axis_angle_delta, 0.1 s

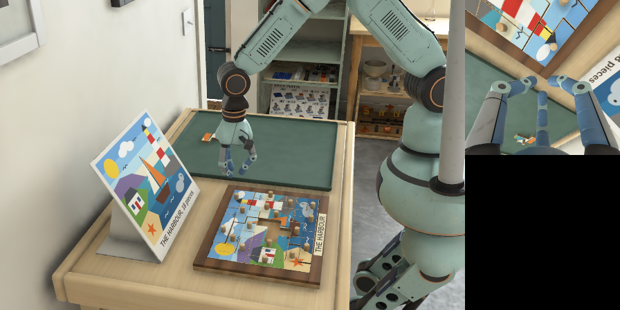R 433 244 73, 0 1 -100, 96 27 0, 22, tips 0 -19 146, 16 9 147, -17 10 146. Base. Camera 8 1284 729, 33 -81 -48, -93 -38 -1

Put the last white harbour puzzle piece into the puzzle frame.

position: 3.1 -5.0 0.0; rotation: -0.09 -0.04 -1.00 5.1; gripper: 2.3; thumb: 0.0 0.0 0.0; index: 0.0 0.0 0.0; middle: 0.0 0.0 0.0
base: 0.0 0.0 0.0
